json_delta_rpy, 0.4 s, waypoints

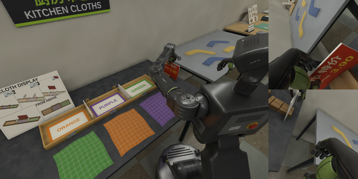R 397 -271 204, 0 1 -100, 98 19 0, 51, tips 14 14 124, 21 80 125, 4 80 125, -12 81 122, -27 83 110. L 684 22 146, 29 17 -94, -48 88 1, 30, tips 15 -24 124, 21 -69 125, 4 -69 125, -13 -69 122, -28 -71 109. Base. Camera -306 500 764, 74 -11 -66, -16 -99 -2

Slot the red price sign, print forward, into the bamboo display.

{"right": {"position": {"x": -0.3, "y": -0.2, "z": -0.4}, "thumb": {"thumb_x": 0.1, "thumb_y": -0.3, "thumb_z": 0.0}, "index": {"index_x": 0.0, "index_y": 0.6, "index_z": -0.1}, "middle": {"middle_x": 0.0, "middle_y": 0.2, "middle_z": -0.4}, "ring": {"ring_x": -0.1, "ring_y": 0.3, "ring_z": 0.0}, "little": {"little_x": 0.0, "little_y": 0.1, "little_z": 0.0}}, "left": {"position": {"x": -0.6, "y": 1.5, "z": -5.6}, "rotation": {"roll": -0.1, "pitch": 0.1, "yaw": 0.0}, "thumb": {"thumb_x": 0.0, "thumb_y": -0.1, "thumb_z": 0.0}, "middle": {"middle_x": 0.1, "middle_y": -0.2, "middle_z": -0.1}, "little": {"little_x": 0.3, "little_y": 0.0, "little_z": 0.2}}, "base": {"forward": 0.1, "left": 0.2, "turn_left": 0.0}}
